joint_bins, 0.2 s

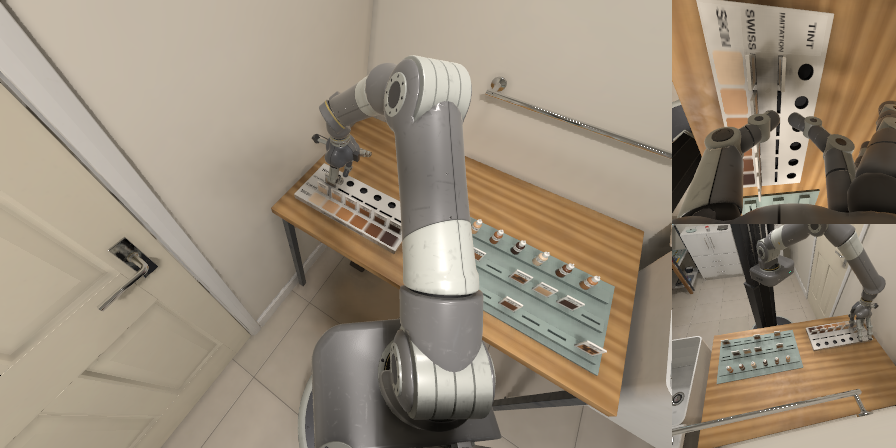R joints 5 54 19 82 -43 52 52, 717 65 108, 9 -7 -99, 77 -63 12, 11, tips 0 -18 176, 30 121 160, 0 16 178, -30 122 159. Torso joints 796. Base. Camera 10 150 893, 55 -5 -84, -9 -100 0

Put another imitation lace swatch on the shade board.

144 111 127 160 132 108 128 18 128 128 128 128 128 128 128 128 128 128 129 127 128 128 128 128
